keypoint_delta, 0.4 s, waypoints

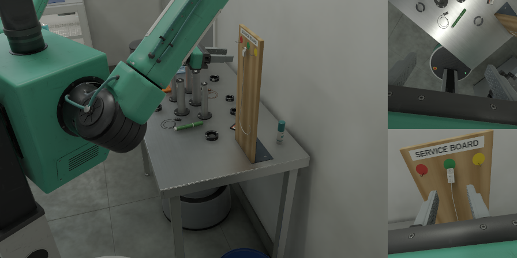R 83 434 1033, 95 17 27, 27 0 -96, 45. L -85 307 1221, 0 100 0, 74 0 -67, 110. Camera 821, -2 56 83, 100 3 0

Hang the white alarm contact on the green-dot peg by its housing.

R442496485499507498498507498 L499500500500500501500500501
